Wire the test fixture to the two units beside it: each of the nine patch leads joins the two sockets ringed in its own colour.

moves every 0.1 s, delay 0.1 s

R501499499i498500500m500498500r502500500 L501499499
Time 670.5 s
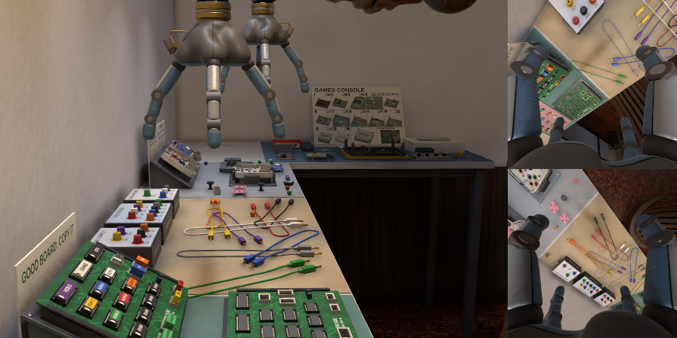C511 R505520633500600500505500400195t500390679i609500679m500609679r391500679e590398664 L481533496500600500495500600195t500610679i610500679m500390679r390500679e584470510

Ri490500502m500490502r510500502
Ri476500506m500476506r524500506
Ri476500505m500476505r524500505
Ri476500504m500476504r524500504
Ri476500502m500476502r524500502
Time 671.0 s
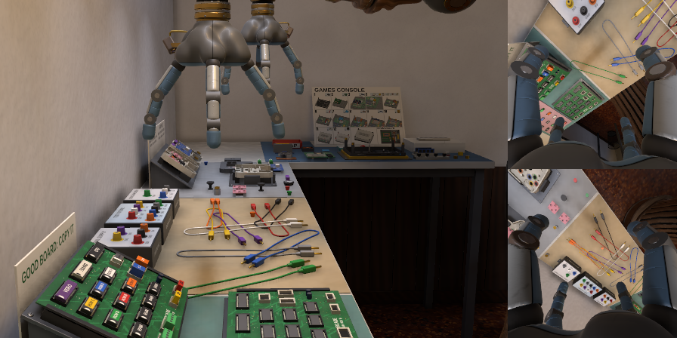C511 R505521633500600500505500400177t500390679i587500684m500587684r413500684e590398664 L481533496500600500495500600195t500610679i610500679m500390679r390500679e584470510

Ri476500501m500476501r524500501
Ri476500499m500476499r524500499
Ri478500499m500477498r522500499
Ri480500498m500477496r520500498
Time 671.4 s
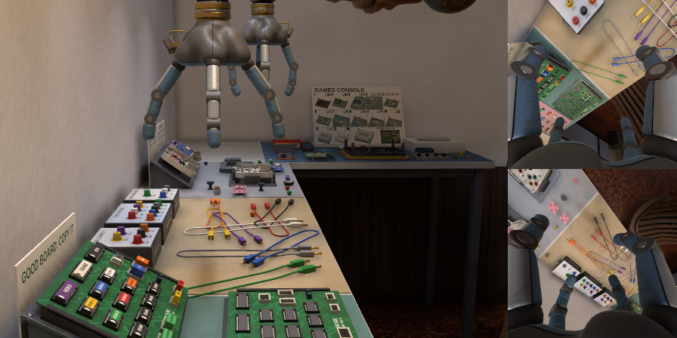C511 R505521633500600500505500400150t500390679i560500685m500560685r440500685e590398664 L481533496500600500495500600195t500610679i610500679m500390679r390500679e584470510

Ri483500498m500478495r517500498
Ri483500497m500478493r517500497
Ri484500497m500479492r516500497
Ri484500497m500479491r516500497
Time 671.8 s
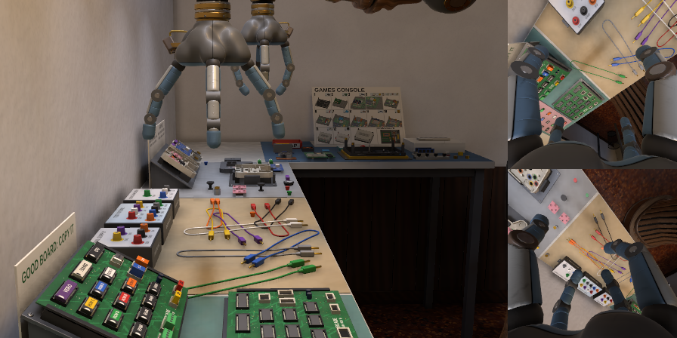C511 R505521633500600500505500400124t500390679i539500682m500533679r461500682e590398664 L481533496500600500495500600195t500610679i610500679m500390679r390500679e584470510

Ri486500497m500480490r514500497
R502498498m500481489
R503498498m500482487
R503498498m500483486
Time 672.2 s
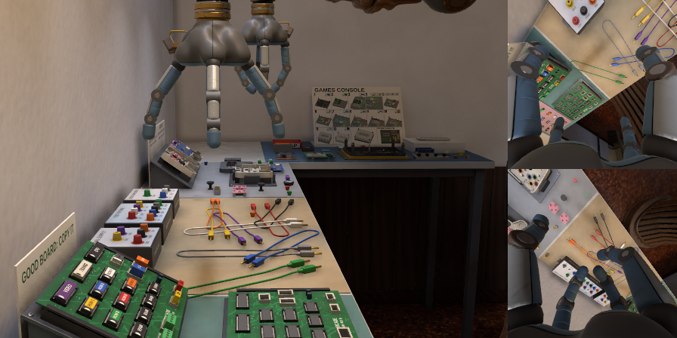C511 R505520633500600500505500400100t500390679i523500679m500510667r477500679e590398664 L481533496500600500495500600195t500610679i610500679m500390679r390500679e584470510

Rm500484486
Rm500485485
Rm500486484
Rm500487483 Li497500499m500503499r503500499
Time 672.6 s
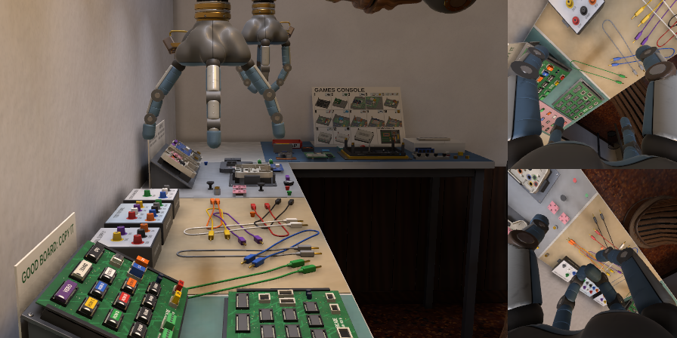C511 R505520632500600500505500400081t500390679i522500679m500491650r478500679e590398664 L481533496500600500495500600195t500610679i610500679m500390679r390500679e584470510

Rm500489483 Li482500505m500518505r518500505
Rm500490482 Li477500506m500523506r523500506
Rm500492483 Li477500505m500520505r523500505
Rm500495486 Li476500503m500524503r524500503
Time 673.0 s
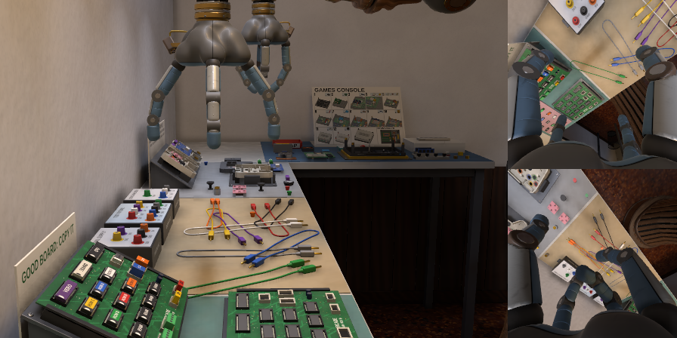C511 R505520632500600500505500400067t500390679i522500679m500477629r478500679e590398664 L481533496500600500495500600183t500610679i593500683m500407683r407500683e584470510

Rm500498489 Li476500502m500524502r524500502
Rm500500491 Li477500501m500524501r523500501
Li479500500m500524499r521500500
Li480500499m500523497r520500499
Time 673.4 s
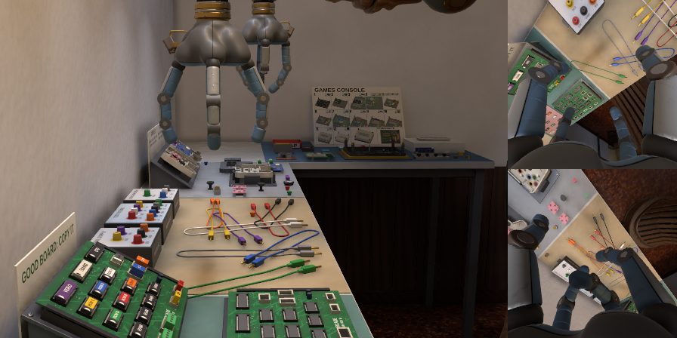C511 R505520632500600500505500400064t500390679i522500679m500474615r478500679e590398664 L481533496500600500495500600156t500610679i566500686m500434686r434500686e584470510

Li482500499m500523496r518500499
Li483500498m500522494r517500498
Li483500498m500522493r517500498
Li483500497m500521492r517500497
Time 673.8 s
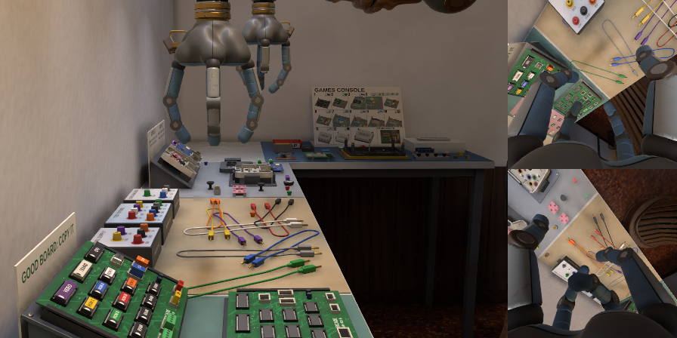C511 R505520632500600500505500400065t500390679i522500679m500474613r478500679e590398664 L481533496500600500495500600129t500610679i544500684m500461681r456500684e584470510

Li484500497m500520491r516500497
Li484500496m500520489r516500496
L502499498i488500496m500519488r512500496
L503499498i492500498m500518487r508500498
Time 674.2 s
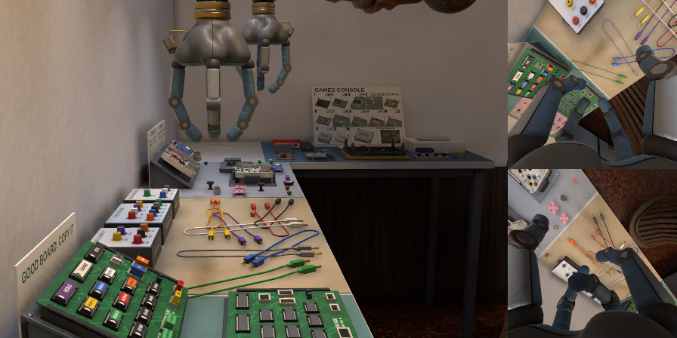C511 R505520632500600500505500400065t500390679i522500679m500474613r478500679e590398664 L481533496500600500495500600105t500610679i526500681m500485669r474500681e584470510

Lm500517486
Lm500516485
Lm500515485
Lm500513484
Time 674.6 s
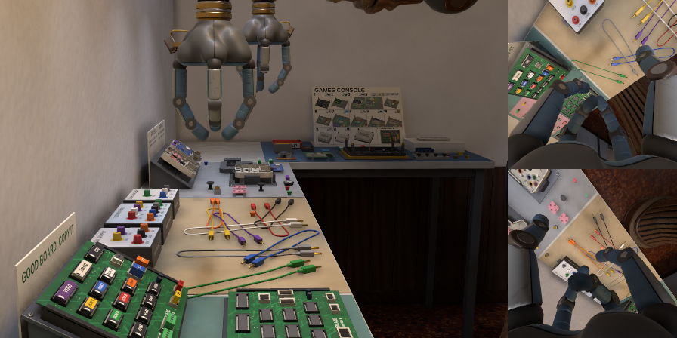C511 R505520632500600500505500400065t500390679i522500679m500474613r478500679e590398664 L481533496500600500495500600085t500610679i520500679m500506653r480500679e585470510

Lm500512483
L500498499m500511483
L499498498501500501500m500510482
L497498498m500508483
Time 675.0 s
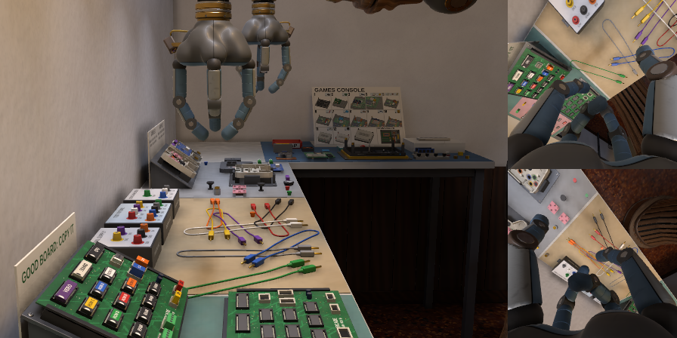C511 R505520632500600500505500400065t500390679i522500679m500474613r478500679e590398664 L481533496500600500495500600072t500610679i520500679m500519636r480500679e584470510

L495497499501500502500m500505486e495502496
L493496499501499502500m500502489e495504494
L493496498501499502500m500500493e494503494
L491495499502500503500e494503494
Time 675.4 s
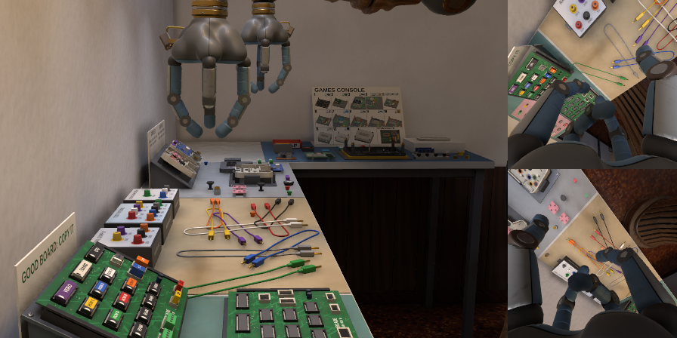C511 R505520632500600500505500400065t500390679i522500679m500474613r478500679e590398664 L478532496498600501494499600064t500610679i520500679m500526618r480500679e583471509

L489494498502500504500m500500498e493504493
L488493498503500504500e492505493
L487493499503500504500e491505492
L486493499503499504500e491505490
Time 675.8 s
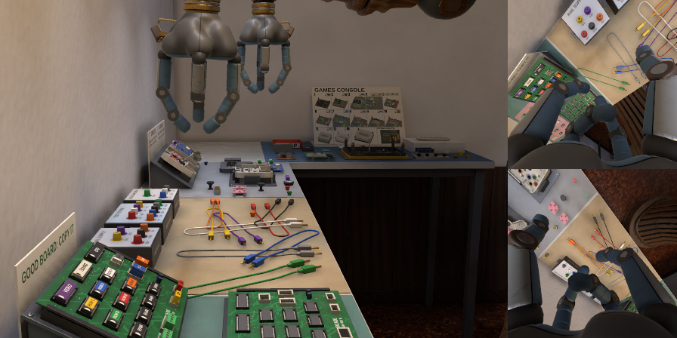C511 R505520632500600500505500400065t500390679i522500679m500474613r478500679e590398664 L472529496493600505494495600065t500610679i520500679m500526614r480500679e580474505

L486492499503500504500e491506488
L486492499504500505500e491506488
L486492500504500505500e491507487
L486492500504501504500e490508485
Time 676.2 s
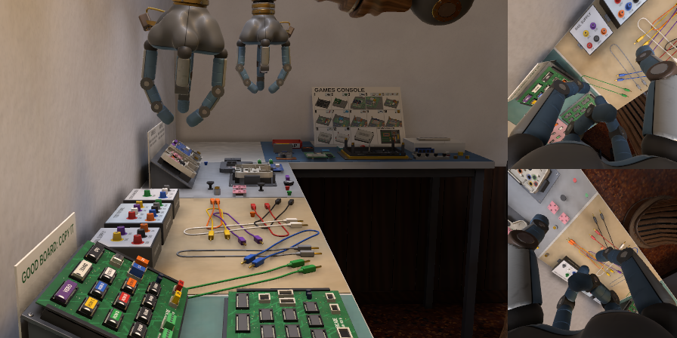C511 R505520632500600500505500400065t500390679i522500679m500474613r478500679e590398664 L465526497487599509494490599064t500610679i520500679m500526614r480500679e576477499

L487493501504501504500e490508484
L488494501505501504500e492508483
L489494502505502504500e492508483
L491495503505502504500e493509482
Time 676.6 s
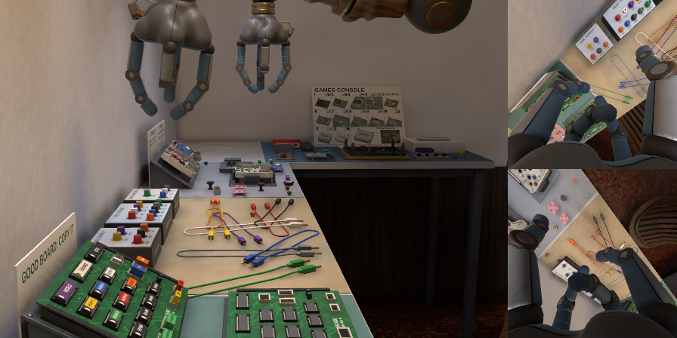C511 R505520632500600500505500400065t500390679i522500679m500474613r478500679e590398664 L458523498482597515496484599064t500610679i520500679m500526614r480500679e572481491

L493496504505502503500e493510480
L496498504506502502500e494510479
L499500505506503502500e495510478
L501501506506504501500e496510478
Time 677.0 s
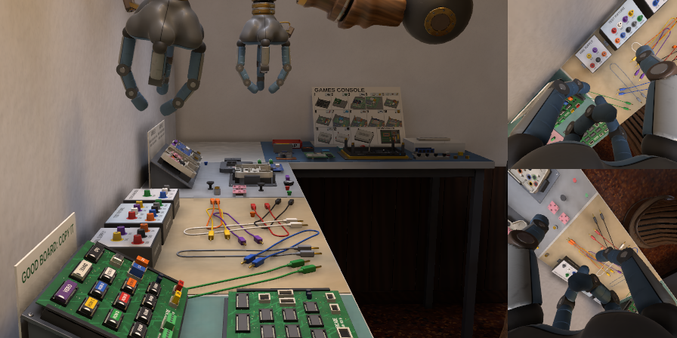C511 R505520632500600500505500400065t500390679i522500679m500474613r478500679e590398664 L455522501479595523500477597064t500610679i520500679m500526614r480500679e570485482

L503503506506504500500e496510478
L506505507506504500500e498510477
L508506507506504500500e499509477
L509505506505504499500e499508478
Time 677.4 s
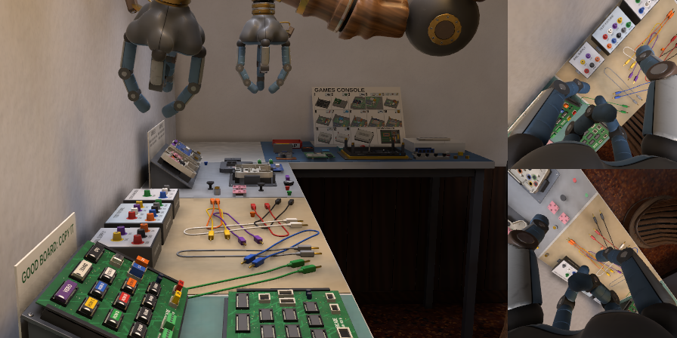C511 R505520632500600500505500400065t500390679i522500679m500474613r478500679e590398664 L456524505480593531506469595064t500610679i520500679m500526614r480500679e570490471

L509504505505505500500e498507479
L507503504505505501500e499506480
L505500503504505502500e498505482
L502498502503505504500e498504483
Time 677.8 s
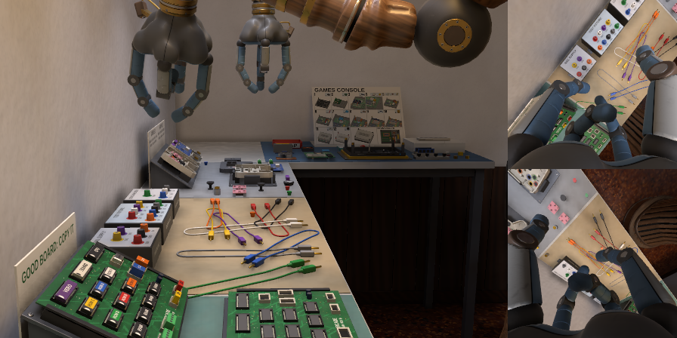C511 R505520632500600500505500400065t500390679i522500679m500474613r478500679e590398664 L460526508482591538513464592064t500610679i520500679m500526614r480500679e570494462

L499495501502505505500e497503484
L497493500501505506500e497502485
L496490500501505507500e497502487
L495490500501506508500e497502487
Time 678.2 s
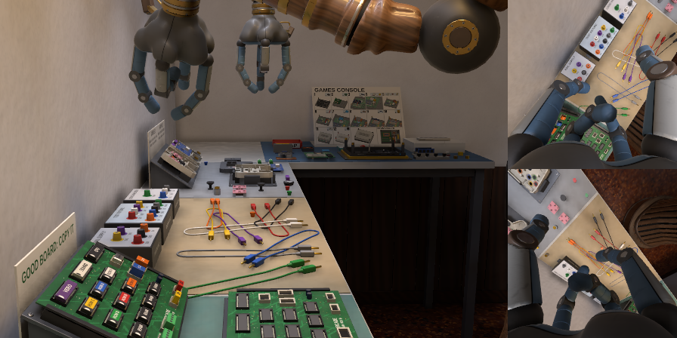C511 R505520632500600500505500400065t500390679i522500679m500474613r478500679e590398664 L458523509478588541523464590064t500610679i520500679m500526614r480500679e570495455

L495490500500506509500e497502486
L496490500500505509500e498502487
L498490501501505508500e499502487
L500491503501506508500e499501487
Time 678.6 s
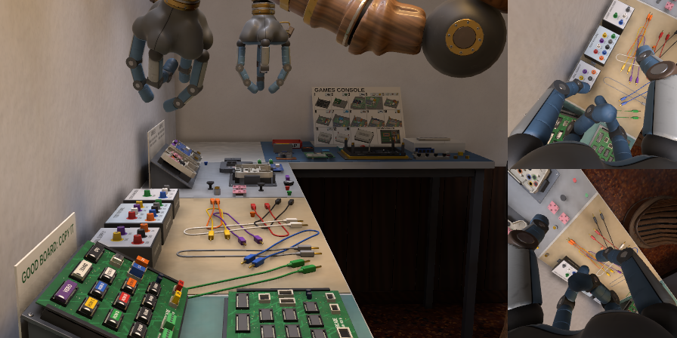C511 R505520632500600500505500400065t500390679i522500679m500474613r478500679e590398664 L456519510471585543535467588064t500610679i520500679m500526614r480500679e570496449

L501492504501507508500e500501487
L502493505501506508500e500502488
L504494505501506507500e501502488
L506493506501507507500e501502488
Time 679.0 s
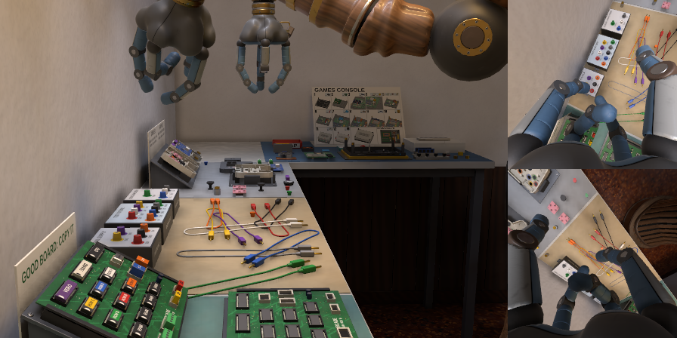C511 R505520632500600500505500400065t500390679i522500679m500474613r478500679e590398664 L455516512465581547547472584064t500610679i520500679m500526614r480500679e571498443

L506493507501507507500e501501488
L507493509501506507500e501501489
L507490510501507507500e499500489
L507488510501507507500e497499489
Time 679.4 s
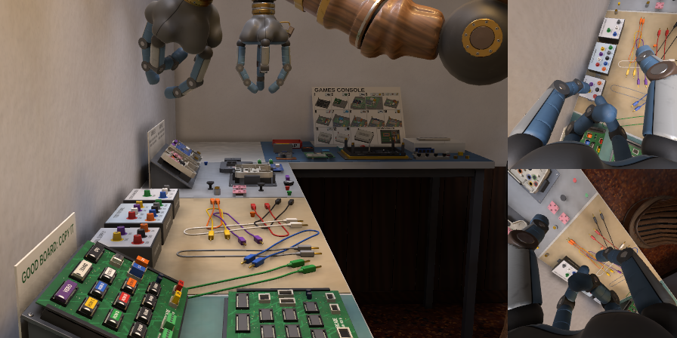C511 R505520632500600500505500400065t500390679i522500679m500474613r478500679e590398664 L458513516462577551558477578064t500610679i520500679m500526614r480500679e572498437

L506486510501507507500e494498489
L505484511501508507500e491497489
L505483510500508507500e489496488
L505483508499508507500e487495486
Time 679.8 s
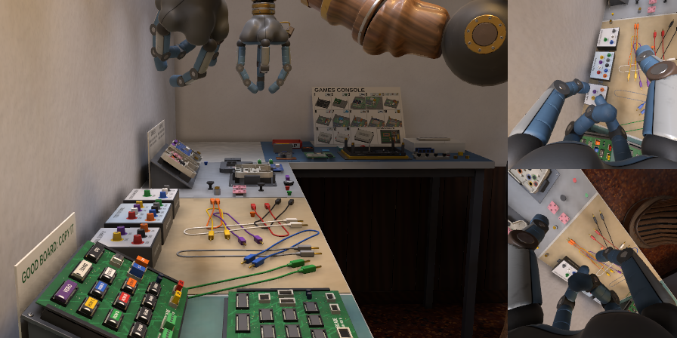C511 R505520632500600500505500400065t500390679i522500679m500474613r478500679e590398664 L460507521460573556567482572064t500610679i520500679m500526614r480500679e571498434

L506485507499508507500e486494484
L507487505498508506500e486493483
L508489503497508506500e486493482
L510493502497508505500e487493481
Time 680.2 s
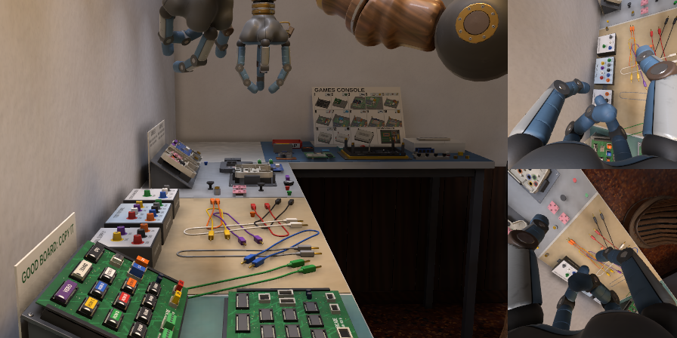C511 R505520632500600500505500400065t500390679i522500679m500474613r478500679e590398664 L462501525459570559577492563064t500610679i520500679m500526614r480500679e566496427

L511497500497508505500e489493480
L513500499497508504500e490492479
L514503497496508503500e490491478
L515506494496509503500e490491477
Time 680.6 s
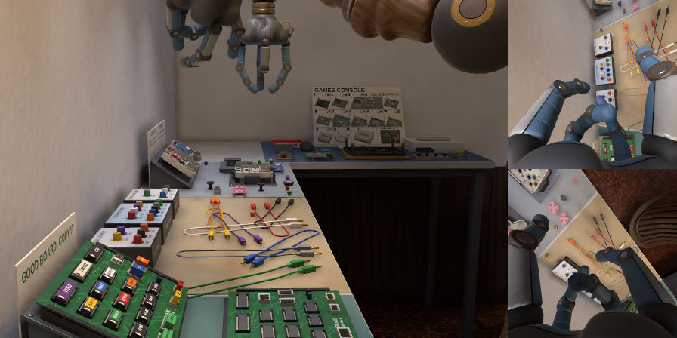C511 R505520632500600500505500400065t500390679i522500679m500474613r478500679e590398664 L467500526461570560585502553064t500610679i520500679m500526614r480500679e562493416

L515507491495509502500e490490475
L515509487494509501500e488487473
L514510481493511500500e486484469
L513511475493512499500e485482468
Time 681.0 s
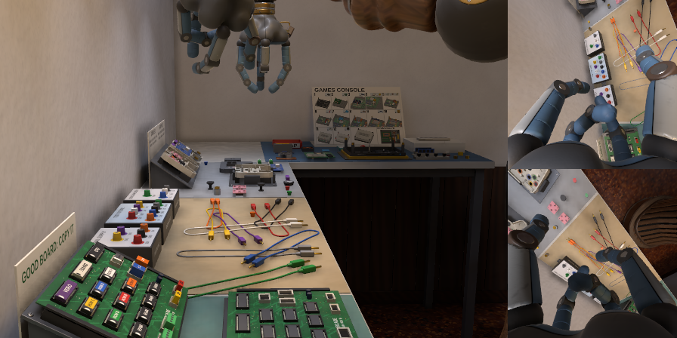C511 R505520632500600500505500400065t500390679i522500679m500474613r478500679e590398664 L473504522467574559591509540064t500610679i520500679m500526614r480500679e559489404

L511510472493511498500e484480468
L508508470493510498500e484478471
L507506469493510497500e484478473
R501499499 L507504469493510496500e485478475
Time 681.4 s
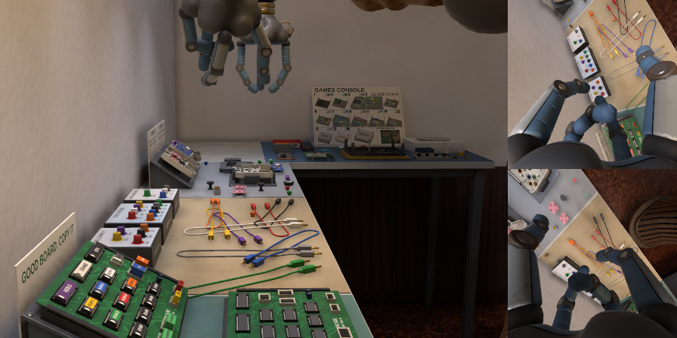C511 R505520632500600500505500400065t500390679i522500679m500474613r478500679e590398664 L477509509477580555596512524064t500610679i520500679m500526614r480500679e555481390

L507503469493509496500e486478476
L507502469494509496500e488477477
L506501469494508496500e489478478
L506501469495507496500e490478480
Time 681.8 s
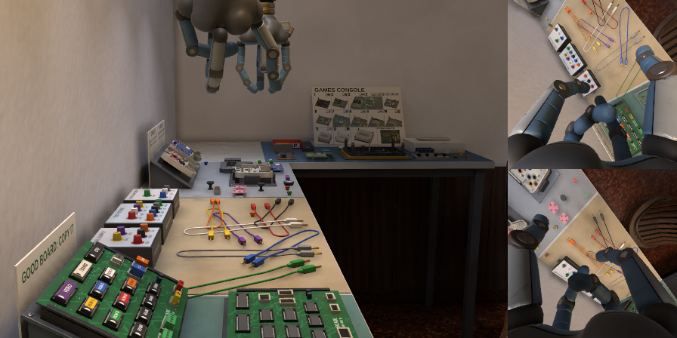C511 R505520632500600500505500400065t500390679i522500679m500474613r478500679e590398664 L481511496488586549599508510064t500610679i520500679m500526614r480500679e551472379

L507500470495507496500e492479481
L508499470495507496500e492479482
L508499471496507496500e493480483
L507499472496506496500e494481484
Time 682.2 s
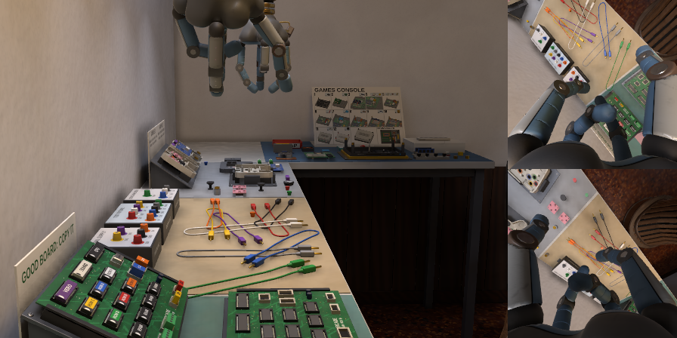C511 R505520632500600500505500400065t500390679i522500679m500474613r478500679e590398664 L484511482498590543600503499064t500610679i520500679m500526614r480500679e550463370

L508499474496505496500e495481486
L508498475497505496500e496482486
L508497475497505496500e497483487
L509498476497504496500e497484488
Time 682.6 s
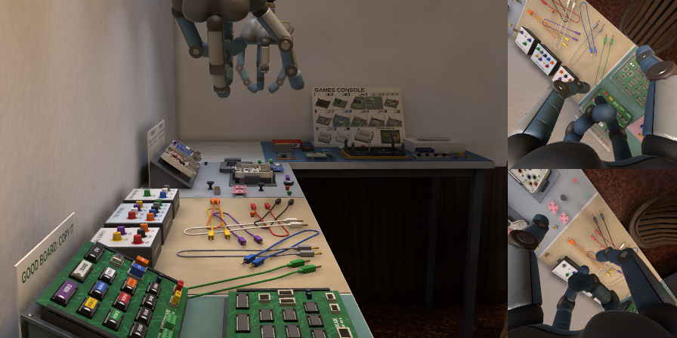C511 R505520632500600500505500400065t500390679i522500679m500474613r478500679e590398664 L487511471506592539600498490064t500610679i520500679m500526614r480500679e549456363

L508498478498504496500e498485489
L507497480498504497500e497486491
L507497482498503497500e498487492
L507498483498503497500e498488493
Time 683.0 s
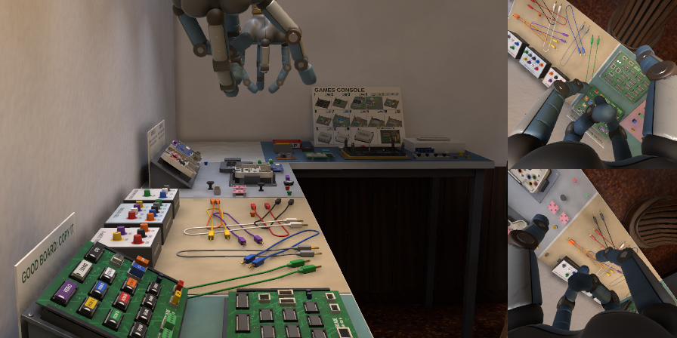C511 R505520632500600500505500400065t500390679i522500679m500474613r478500679e591398664 L490510463512593535599493485064t500610679i520500679m500526614r480500679e550451358

L507498484498502497500e498489493
L507497485499502497500e498490494
L506497487499502498500e499492495
L505498489499502498500e498493497
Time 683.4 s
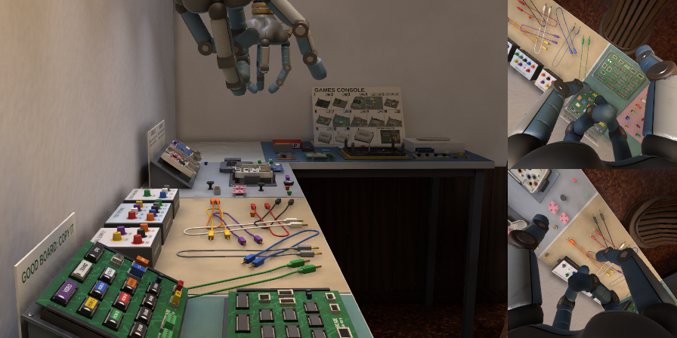C511 R505520632500600500505500400065t500390679i522500679m500474613r478500679e591398664 L493509455518593532598488482064t500610679i520500679m500526614r480500679e550445354

L504498491e498494498
L503498492500501499500e499495498
L504499494500501499500e498496499
L503499496
